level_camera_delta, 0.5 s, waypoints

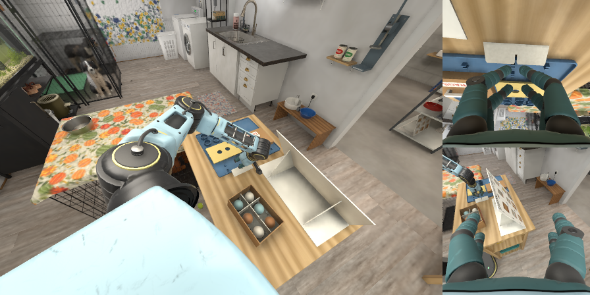R 509 314 -39, -9 49 87, 100 2 9, 112, tips 19 -66 131, 19 66 131, -19 66 131, -19 -66 131. L 110 637 455, -19 91 37, -87 2 -49, 11, tips 18 12 132, 19 -15 131, -19 -13 131, -19 17 131. Base. Head 52 49. Camera 705, 0 75 66, 100 0 0

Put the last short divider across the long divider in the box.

R500500500500500500500 L500503504500504502502t500502500i500498500m500498499r500502500 B500500500
